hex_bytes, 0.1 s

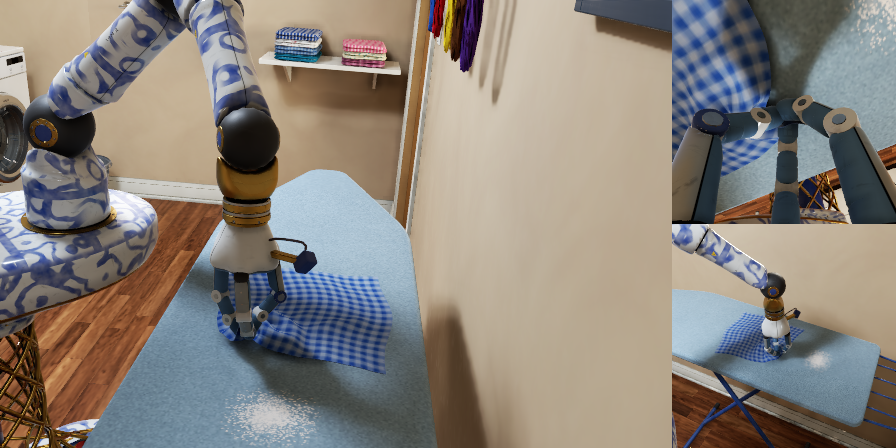R -90 450 686, 0 99 -11, -86 -5 -50, 0, tips 0 -9 141, 9 -4 143, 1 4 142. Camera 1358, 3 39 92, 100 -7 0

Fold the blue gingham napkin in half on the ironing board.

7FB7F57E57998BB827D648008127F9800800800800800800
